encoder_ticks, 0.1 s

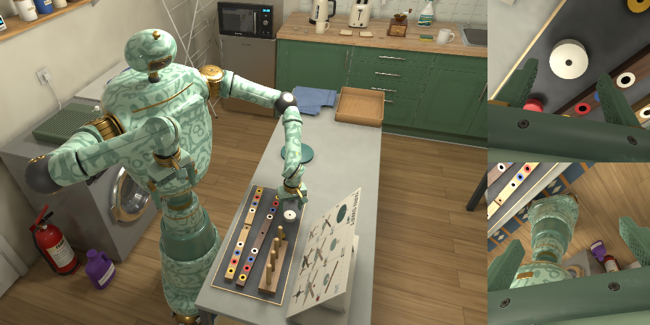R joints 119 48 -93 113 -109 123 -157, 371 -225 443, 0 0 -100, 0 -100 0, 110. L joints 75 38 -106 83 99 -75 35, 458 223 67, -1 1 -100, -58 -81 -1, 69. Torso joints 466. Base. Camera 994 -567 1127, -54 54 -65, 72 69 -3
3407,2596,985,3331,805,3447,263,110,2899,2478,846,2997,3178,1200,2452,69,466,0,0,2048

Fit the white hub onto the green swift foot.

3407,2596,985,3331,805,3447,263,110,2887,2472,847,2983,3171,1210,2444,69,466,0,0,2048
